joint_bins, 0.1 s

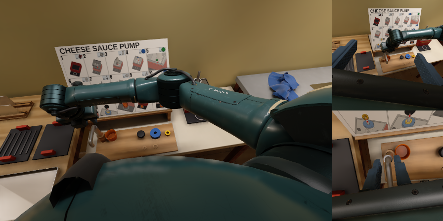R joints 68 -8 -84 65 -132 86 83, 506 103 171, 31 -5 -95, -17 -99 0, 25. L joints 14 52 58 142 -70 98 7, 291 295 532, 72 -56 -40, -63 -78 -6, 110. Torso joints 481. Base. Head -25 52. Camera 97 -32 642, 56 -26 -79, -42 -91 0

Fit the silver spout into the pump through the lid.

127 125 128 122 127 128 133 83 128 128 128 128 128 128 128 255 128 128 128 128 128 128
